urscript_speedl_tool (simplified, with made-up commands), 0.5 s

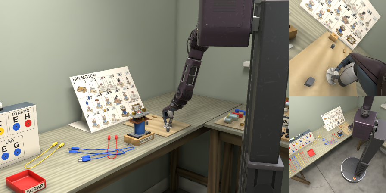R 119 574 1584, 0 100 0, -64 0 77, 4, tips 13 27 104, 13 50 105, 5 38 52, -9 36 47, -18 35 43. Base. Camera 599, 0 26 97, 100 0 0

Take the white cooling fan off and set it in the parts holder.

speedl(in_tool([0.000, 0.002, -0.009, 0.00, 0.00, 0.00]), a=5)
rq_move(218)
set_thumb([-0.005, -0.048, 0.014])
set_index([-0.005, 0.045, 0.014])
set_middle([0.000, 0.000, 0.000])
set_ring([0.000, 0.000, 0.000])
set_little([0.000, 0.000, 0.000])
set_base([0.000, 0.000, 0.000])
